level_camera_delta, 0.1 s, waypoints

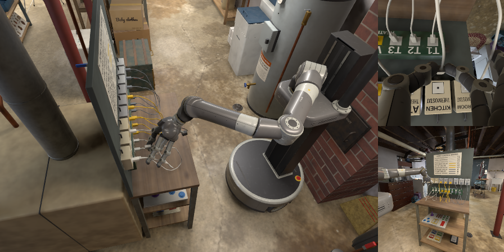R -143 901 618, -67 71 -23, 27 -7 -96, 8, tips 0 -17 175, 30 95 176, 0 15 177, -30 96 176. Base. Camera 1919, 3 77 63, 100 -3 0

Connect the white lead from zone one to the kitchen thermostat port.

R499499500500500500492t500521490i500501500m500470484r500500500
